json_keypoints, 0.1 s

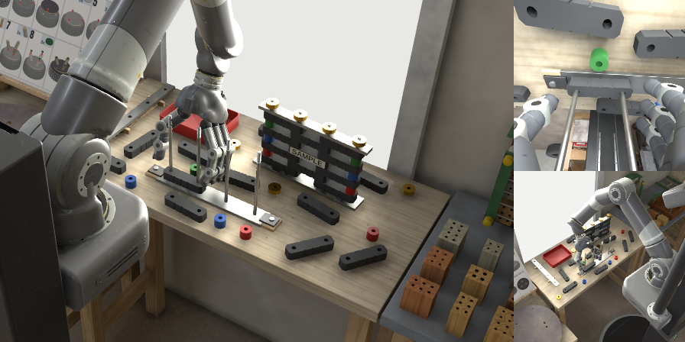R 493 102 902, -42 -2 -91, 7 -100 -1, 115, tips 0 -70 176, 30 68 178, 0 68 178, -30 68 178. Base. Camera -554 -716 1975, 66 40 -63, 56 -83 6
{"arm": {"points": [543.2, 104.9, 1010.7, 488.4, 169.3, 902.2, 497.3, 35.0, 901.4], "thumb": [0.0, -70.3, 175.9], "index": [30.3, 67.6, 178.3], "middle": [0.0, 67.6, 178.1], "ring": [-30.3, 67.6, 178.3]}, "base": [0.0, 0.0, 0.000]}

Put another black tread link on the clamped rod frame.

{"arm": {"points": [531.0, 104.0, 1053.4, 486.3, 169.1, 940.4, 495.5, 33.5, 940.4], "thumb": [0.0, -71.4, 175.7], "index": [30.3, 67.9, 178.2], "middle": [0.0, 68.6, 178.1], "ring": [-30.3, 67.8, 178.2]}}
